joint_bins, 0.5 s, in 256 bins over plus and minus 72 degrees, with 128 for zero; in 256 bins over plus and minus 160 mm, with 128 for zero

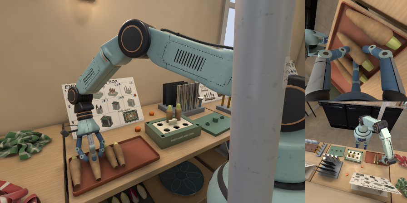R joints -32 57 68 12 72 30, 391 346 45, -47 1 -88, 88 -4 -47, 37, tips 0 -26 146, 23 13 147, -23 12 146. Torso joints 274. Base. Camera -147 407 449, 80 -50 -34, -54 -84 0

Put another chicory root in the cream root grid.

113 94 177 102 81 156 32 128 129 127 125 127 126 132 127 126 128 128 128 128
